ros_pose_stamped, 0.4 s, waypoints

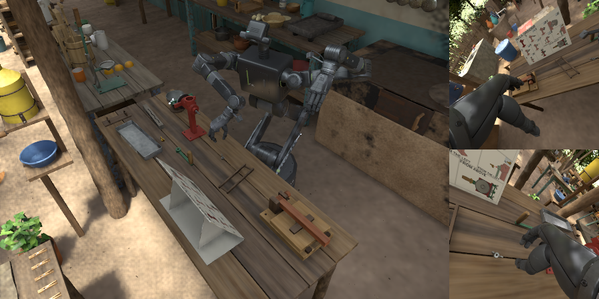R 530 51 123, -1 -1 -100, 81 -59 0, 32, tips 15 24 125, 23 71 126, 7 70 125, -10 40 66, -21 39 60. L 352 456 397, 0 0 -100, -100 0 0, 96, tips 15 12 123, 21 -106 124, 4 -106 125, -13 -107 122, -28 -104 102. Base. Camera 1452 889 1171, -56 -49 -67, -62 78 -5
right_pose: {position: {x: 0.5296, y: 0.0508, z: 0.1229}, orientation: {x: 0.892, y: 0.453, z: -0.005, w: 0.001}}
right_gripper: {position: 0.0317}
right_thumb: {thumb_x: 0.0148, thumb_y: 0.0236, thumb_z: 0.1248}
right_index: {index_x: 0.0233, index_y: 0.0706, index_z: 0.1256}
right_middle: {middle_x: 0.0066, middle_y: 0.0700, middle_z: 0.1251}
right_ring: {ring_x: -0.0098, ring_y: 0.0402, ring_z: 0.0662}
right_little: {little_x: -0.0211, little_y: 0.0391, little_z: 0.0595}
left_pose: {position: {x: 0.3522, y: 0.4565, z: 0.3966}, orientation: {x: 0.708, y: -0.706, z: 0.001, w: 0.001}}
left_gripper: {position: 0.0960}
left_thumb: {thumb_x: 0.0151, thumb_y: 0.0120, thumb_z: 0.1231}
left_index: {index_x: 0.0211, index_y: -0.1057, index_z: 0.1242}
left_middle: {middle_x: 0.0040, middle_y: -0.1062, middle_z: 0.1253}
left_ring: {ring_x: -0.0125, ring_y: -0.1069, ring_z: 0.1215}
left_little: {little_x: -0.0281, little_y: -0.1044, little_z: 0.1022}
base: {forward: 0.0000, left: 0.0000, turn_left: 0.000}

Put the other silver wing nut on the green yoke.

right_pose: {position: {x: 0.5422, y: 0.0782, z: 0.0613}, orientation: {x: 0.894, y: 0.449, z: -0.001, w: 0.001}}
right_gripper: {position: 0.0314}
right_thumb: {thumb_x: 0.0150, thumb_y: 0.0236, thumb_z: 0.1247}
right_ring: {ring_x: -0.0099, ring_y: 0.0403, ring_z: 0.0663}
right_little: {little_x: -0.0208, little_y: 0.0391, little_z: 0.0595}
left_pose: {position: {x: 0.3523, y: 0.4560, z: 0.3967}, orientation: {x: 0.708, y: -0.706, z: 0.001, w: 0.000}}
left_thumb: {thumb_x: 0.0150, thumb_y: 0.0120, thumb_z: 0.1231}
base: {forward: -0.0007, left: 0.0002, turn_left: 0.001}
